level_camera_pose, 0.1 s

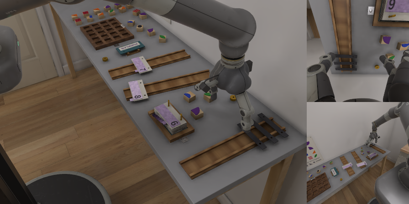R 186 619 660, 6 100 5, -45 -2 89, 134, tips 0 -80 176, 30 125 157, 0 77 178, -30 124 157. Camera 723, -4 66 75, 100 7 0
R547655415506600505455498589134t500500500i500500500m500500500r500500500

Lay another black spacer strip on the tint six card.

R557657411508599506456499590134m500501500
